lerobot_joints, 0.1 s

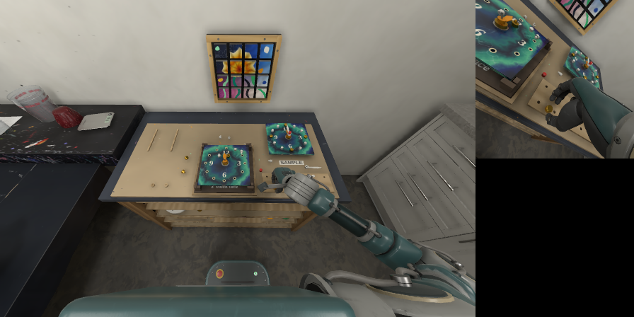R joints 10 52 -39 129 15 -74 56, 421 -163 856, 1 0 -100, 100 0 1, 28, tips 15 25 124, 24 68 125, 6 69 125, -10 40 66, -21 39 60. Torso joints 743. Base. Head 0 54. Camera 125 -4 1455, 59 0 -81, 0 -100 0
{"j1.pos": 9.7, "j2.pos": 51.8, "j3.pos": -39.1, "j4.pos": 129.4, "j5.pos": 14.8, "j6.pos": -74.4, "j7.pos": 56.4, "grip.pos": 29, "thumb_x.pos": 15.2, "thumb_y.pos": 25.5, "thumb_z.pos": 124.0, "index_x.pos": 23.6, "index_y.pos": 67.9, "index_z.pos": 125.1, "middle_x.pos": 6.0, "middle_y.pos": 68.8, "middle_z.pos": 125.1, "ring_x.pos": -9.9, "ring_y.pos": 40.2, "ring_z.pos": 66.2, "little_x.pos": -21.3, "little_y.pos": 39.0, "little_z.pos": 59.8, "t1.pos": 743.3, "forward.pos": 0.0, "left.pos": 0.0, "turn_left.pos": 0.0, "pan.pos": -0.1, "tilt.pos": 53.9}

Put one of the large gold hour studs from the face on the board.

{"j1.pos": 9.0, "j2.pos": 51.4, "j3.pos": -39.8, "j4.pos": 128.1, "j5.pos": 13.5, "j6.pos": -73.0, "j7.pos": 56.0, "grip.pos": 25, "thumb_x.pos": 15.1, "thumb_y.pos": 28.9, "thumb_z.pos": 123.5, "index_x.pos": 23.6, "index_y.pos": 66.3, "index_z.pos": 124.7, "middle_x.pos": 6.0, "middle_y.pos": 66.9, "middle_z.pos": 124.6, "ring_x.pos": -9.9, "ring_y.pos": 40.2, "ring_z.pos": 65.3, "little_x.pos": -21.3, "little_y.pos": 39.0, "little_z.pos": 58.8, "t1.pos": 743.3, "forward.pos": 0.0, "left.pos": 0.0, "turn_left.pos": 0.0, "pan.pos": 0.0, "tilt.pos": 53.9}
